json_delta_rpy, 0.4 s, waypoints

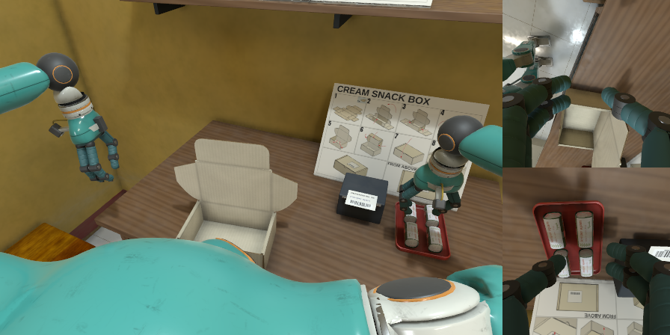R 478 -428 132, 23 -4 -97, 19 98 0, 42, tips 0 -30 146, 12 29 147, -12 29 147. L 447 301 231, -1 -14 -99, 100 0 -1, 32, tips 0 25 145, 12 -24 146, -12 -24 146. Base. Camera -119 -118 676, 80 12 -59, 12 -99 -4

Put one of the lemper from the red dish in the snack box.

{"right": {"position": {"x": 19.9, "y": -6.1, "z": -104.0}, "rotation": {"roll": 0.1, "pitch": 0.0, "yaw": -2.3}, "index": {"index_x": 0.0, "index_y": 0.2, "index_z": 0.0}, "middle": {"middle_x": 0.0, "middle_y": 0.2, "middle_z": 0.0}}, "left": {"position": {"x": 0.0, "y": 0.0, "z": 0.1}, "grip": 0.26, "thumb": {"thumb_x": 0.0, "thumb_y": 0.3, "thumb_z": 0.1}, "index": {"index_x": 0.0, "index_y": -0.3, "index_z": 0.1}, "middle": {"middle_x": 0.0, "middle_y": -0.3, "middle_z": 0.1}}, "base": {"forward": 0.0, "left": 0.3, "turn_left": 0.0}}
